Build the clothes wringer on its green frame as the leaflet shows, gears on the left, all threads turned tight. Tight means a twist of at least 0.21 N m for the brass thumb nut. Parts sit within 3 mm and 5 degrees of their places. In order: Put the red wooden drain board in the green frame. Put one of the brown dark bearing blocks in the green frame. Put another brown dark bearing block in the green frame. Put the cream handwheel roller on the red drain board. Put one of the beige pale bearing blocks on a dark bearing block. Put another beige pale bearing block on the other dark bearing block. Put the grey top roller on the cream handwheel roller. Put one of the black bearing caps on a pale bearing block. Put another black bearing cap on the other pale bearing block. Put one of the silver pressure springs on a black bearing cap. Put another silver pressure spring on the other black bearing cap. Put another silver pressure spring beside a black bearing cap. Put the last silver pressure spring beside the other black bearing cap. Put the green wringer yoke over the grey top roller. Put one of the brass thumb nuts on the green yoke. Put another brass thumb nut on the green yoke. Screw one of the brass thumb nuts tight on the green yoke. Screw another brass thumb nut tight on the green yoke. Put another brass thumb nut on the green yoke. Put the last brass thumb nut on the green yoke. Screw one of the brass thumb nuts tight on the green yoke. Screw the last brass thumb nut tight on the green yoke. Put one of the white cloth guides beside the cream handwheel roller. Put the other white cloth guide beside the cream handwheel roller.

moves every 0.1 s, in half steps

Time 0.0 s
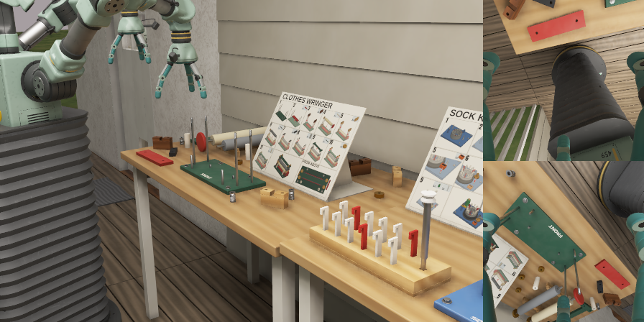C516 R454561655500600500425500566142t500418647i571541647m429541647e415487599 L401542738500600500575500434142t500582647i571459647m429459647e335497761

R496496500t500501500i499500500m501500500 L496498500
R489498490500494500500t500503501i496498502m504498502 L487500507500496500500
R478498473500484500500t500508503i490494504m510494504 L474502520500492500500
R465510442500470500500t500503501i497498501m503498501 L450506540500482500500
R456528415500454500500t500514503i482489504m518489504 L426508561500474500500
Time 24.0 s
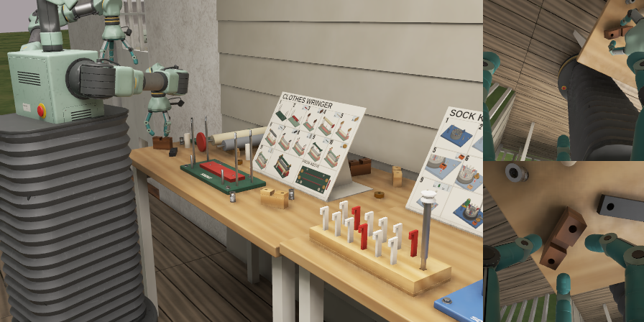C516 R414623787500600500464500407055t500464647i530518647m469518646e439562721 L369551807500600500600500494142t500582647i571459647m429459647e301508799

R498538490
R499542493
R500538496
R499530497
R499522497
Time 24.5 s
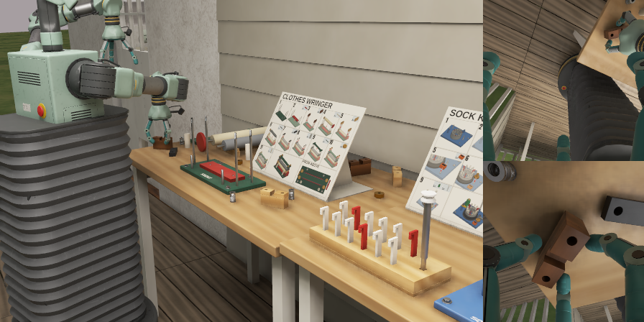C516 R414631786500600499463499407055t500464647i530518647m469518646e438567720 L370551807500600500600500494142t500582647i571459647m429459647e301508799

R499516497
R499510497
hold
hold
Rt500504500i497498500m503498500
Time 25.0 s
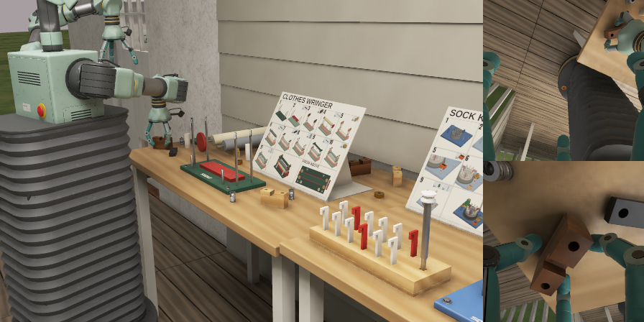C516 R414633786500600500463500407055t500464647i530518647m469518646e438568720 L370551807500600500600500494142t500582647i571459647m429459647e301508799

Rt500512500i490494500m510494500
Rt500512500i490494500
Rt500503499i496497499m504498499
Rt500514494i482489491m518490492
Rt500526487i470482480m530482481
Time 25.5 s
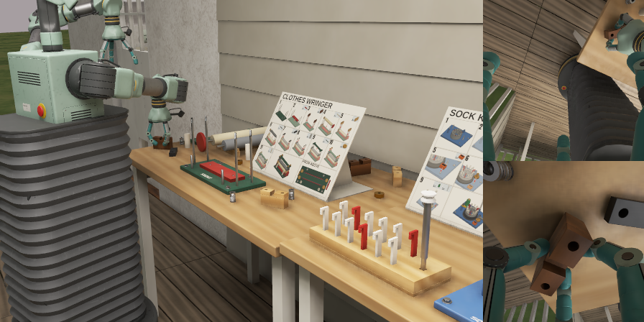C516 R414633786500600500463500407028t500475646i516512644m483512644e438568720 L370551807500600500600500494142t500582647i571459647m429459647e301508799

Rt500533481i466479473m534479474
Rt500533481i478480482m522480482
Rt500531483i483482485m517483485
Rt500528486i486484488m515484488
Rt500526488i488485490m513485490
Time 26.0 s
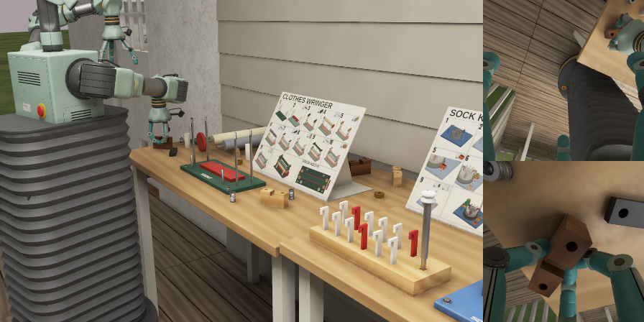C516 R414633786500600500463500407017t500475646i505511640m494511640e438568720 L370551807500600500600500494142t500582647i571459647m429459647e301508799

Rt500523490i490486492m510486492
Rt500521491i493487494m508488494
R500486496t500518492i496489496m505490495
R500466496t500516493i498491497m502491497
R509436487500490500500t500514495i500492499m500492499
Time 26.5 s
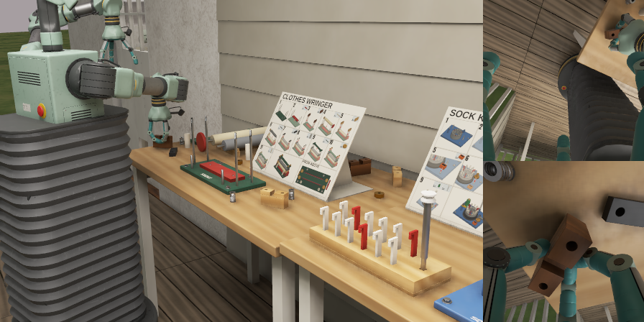C516 R414630786500600500463500407018t500475646i506512641m493512641e438568720 L370551807500600500600500494142t500582647i571459647m429459647e301508799

R524406474500474500500t500513495i502493499m499493499
R547388452500462500500t500512496i503493500m498494500
R568386425500458500500t500511496i504494500m497495500
R582394401500462500500i504495501m496495501e604432419
R590406386500466500500t500510496i504496501m495496501e607442404
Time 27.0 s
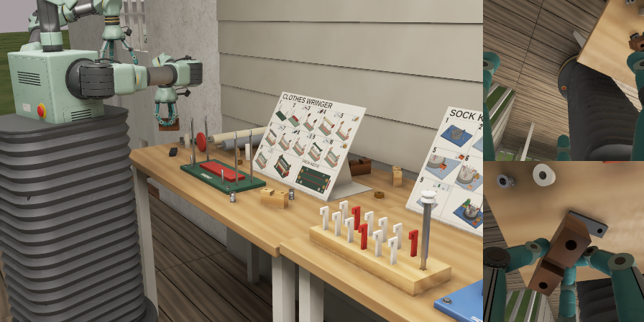C516 R425609774501600500488500401020t500474647i508511642m492511642e453553712 L370551807501600500600499494142t500582647i571459647m429459647e301508799

R591412378499470502500
R588414376499472502500t500509497i504495501
R584414375497474501500
R581412373498474499500t500510497i502495500m499495500
R578408374498474499500t500511496
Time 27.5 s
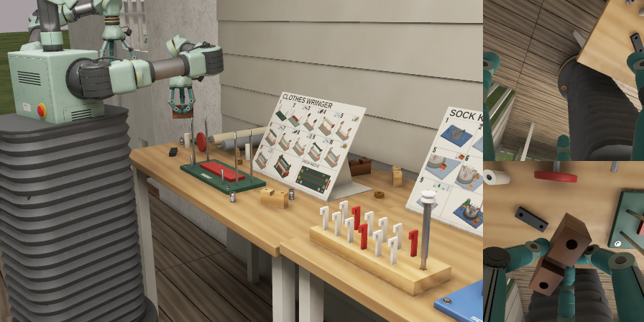C516 R443591749500600500508500400022t500474647i510511643m490512643e472541688 L370551807500600500600499494142t500582647i571459647m429459647e301508799

R576406373500472500500t500510496
R572408377499472502500t500509497i502496500m498496500
R565414385499470502500t500508497i503496500m496497500
R555426402497474501500i504497500e515456400
R541442424498478499500t500507498i504497501m496497501e508470428
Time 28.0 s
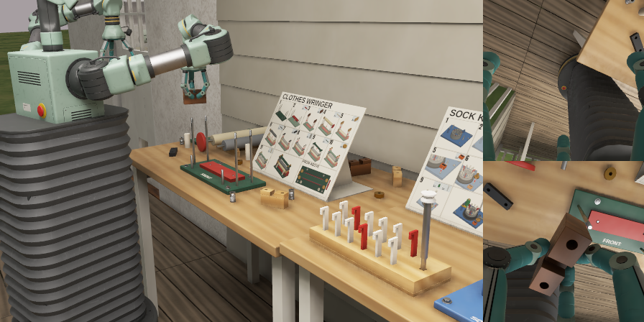C516 R457574725500600501528501404024t500474647i511512643m487512643e479528661 L370550807500600500600500494142t500582647i571459647m429459647e301508799

R527462451498486499500t500509497i501496500m500495500e503482454
R513480475t500512495i495493497m505493497
Ri494493496m506493496
R499496497t500511496i496494497m504495497
Rt500510496i499494499m501494499
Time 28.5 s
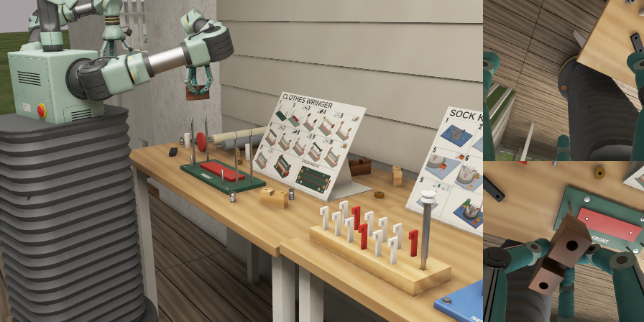C516 R460571721500600500532500405023t500475647i511512643m488512643e480525655 L370551807500600500600500494142t500582647i571459647m429459647e301508799

Ri500494499
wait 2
Rm500495499 L499498497
R498498499t500509496i500495499
hold
Rt500509497
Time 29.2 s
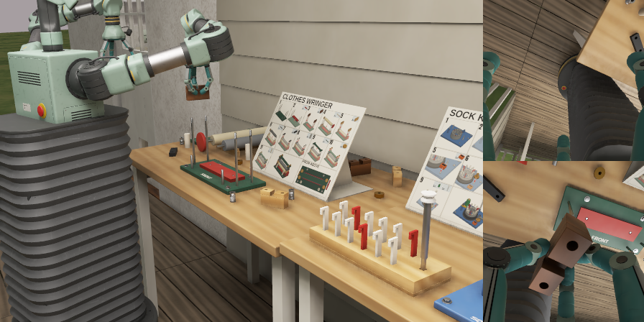C516 R460571721500600500532500405023t500474647i511512643m488512644e480525655 L370551807500600500600500494142t500582647i571459647m429459647e301508799

Rt500511496i499494498m501494498
Rt500512495i497493497m503493497
Ri497493498
Ri497493498 B500500499
Rt500513495i496492497m504493497 B499496492
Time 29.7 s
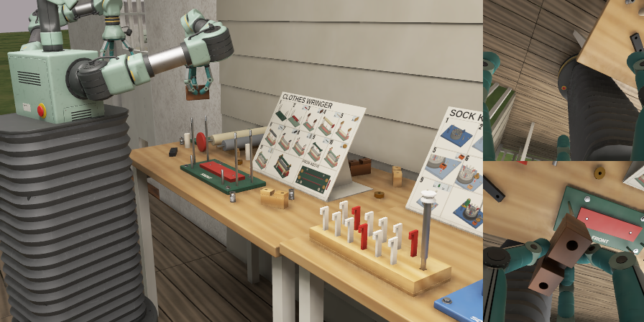C516 R460571721500600500532500405022t500475647i511512643m488512643e480525655 L370551807500600500600500494142t500582647i571459647m429459647e301508799

B496489480
B493480464
Ri497493497m503493497 B490473450
B488467437
B486462428
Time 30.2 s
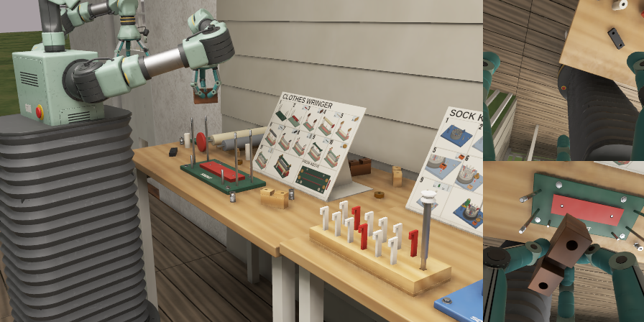C516 R470571696500600500519500402022t500475647i511511643m488511643e481525627 L392551793500600500598499481142t500582647i571459647m429459647e323508794

B485459422
B484458421
Rt500514495i496492497m504493497 B484459422
B485461427
B487466434
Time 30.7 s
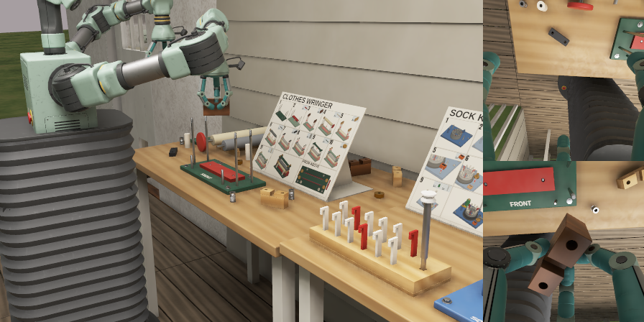C516 R479571642500600500493500400022t500475647i511511643m489511643e472525574 L430550756500600500590500456142t500582647i571459647m429459647e363508776

B489471446
Rt500513495i497493498m502493498 L497500505500500500500 B492479459
B496486475
Rt500511496i499493499m501494499 B499494487
B503495489
